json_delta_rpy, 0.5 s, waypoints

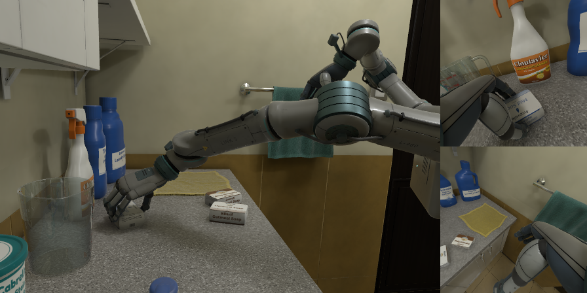R 414 -43 289, 15 34 -93, 72 -68 -14, 93, tips 15 -10 122, 21 103 119, 4 105 123, -13 105 119, -28 101 98. L 788 326 30, 36 -9 -93, -59 -79 -15, 58, tips 16 -9 123, 21 -82 123, 4 -81 123, -12 -80 119, -27 -82 106. Camera 317 908 321, 37 -91 -17, -93 -38 4

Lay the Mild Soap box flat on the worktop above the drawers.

{"right": {"position": {"x": 0.2, "y": 0.0, "z": -0.1}}, "left": {"position": {"x": -80.4, "y": 11.0, "z": 37.9}, "rotation": {"roll": 0.1, "pitch": -0.1, "yaw": -4.9}, "grip": 0.46, "thumb": {"thumb_x": -2.8, "thumb_y": -13.0, "thumb_z": -2.0}, "index": {"index_x": -0.2, "index_y": 10.9, "index_z": -0.2}, "middle": {"middle_x": 0.1, "middle_y": 4.4, "middle_z": -0.8}, "ring": {"ring_x": 0.1, "ring_y": 2.0, "ring_z": 0.0}, "little": {"little_x": 0.0, "little_y": -2.5, "little_z": -0.5}}}
